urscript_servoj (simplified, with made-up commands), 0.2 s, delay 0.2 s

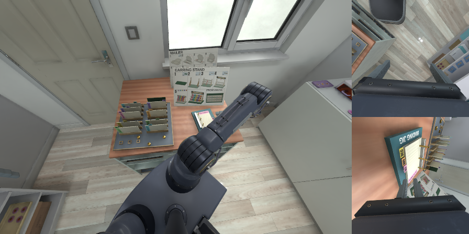R joints 98 53 -2 66 46 93 -78, 147 -622 62, 75 46 -47, 25 47 85, 16. L joints 3 19 -9 82 -17 76 -8, 470 356 301, 0 0 -100, 0 100 0, 110. Torso joints 574. Base. Head -46 56. Camera 20 -54 755, 39 -40 -83, -72 -69 0
right: servoj([1.7045, 0.9250, -0.0335, 1.1571, 0.8041, 1.6149, -1.3621])
right: rq_move(219)
left: servoj([0.0600, 0.3344, -0.1524, 1.4312, -0.3027, 1.3191, -0.1352])
left: rq_move(0)
set_torso([0.574])
set_base([0.000, 0.000, 0.0000])
set_head([-0.8031, 0.9752])

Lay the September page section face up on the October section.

right: servoj([1.5699, 0.6853, 0.0057, 1.4850, 0.7501, 1.4224, -1.5253])
set_base([0.000, 0.000, 0.0003])
set_head([-0.8020, 0.9749])
